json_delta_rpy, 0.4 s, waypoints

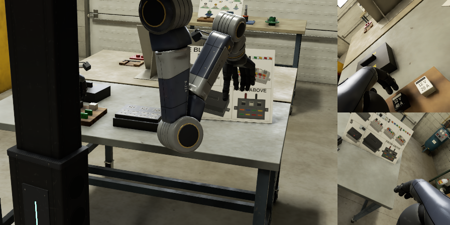R 334 -308 263, 0 0 -100, 100 0 0, 96, tips 15 -12 123, 21 106 124, 4 106 125, -13 107 122, -28 104 102. L 551 405 57, 2 1 -100, -99 -17 -2, 40, tips 15 -19 124, 24 -74 125, 6 -74 125, -10 -40 66, -21 -39 60. Base. Camera -966 -728 680, 85 41 -34, 44 -90 3

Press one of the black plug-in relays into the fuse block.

{"right": {"position": {"x": 0.0, "y": 0.1, "z": 0.0}}, "left": {"position": {"x": -0.3, "y": 0.1, "z": -17.9}, "rotation": {"roll": 0.0, "pitch": 0.1, "yaw": 0.5}, "grip": 0.11, "thumb": {"thumb_x": 0.0, "thumb_y": -5.5, "thumb_z": 0.1}, "index": {"index_x": 0.1, "index_y": 5.7, "index_z": 0.2}, "middle": {"middle_x": 0.0, "middle_y": 5.2, "middle_z": 0.2}, "ring": {"ring_x": -0.1, "ring_y": -0.7, "ring_z": -0.4}, "little": {"little_x": 0.6, "little_y": 0.0, "little_z": -0.1}}}
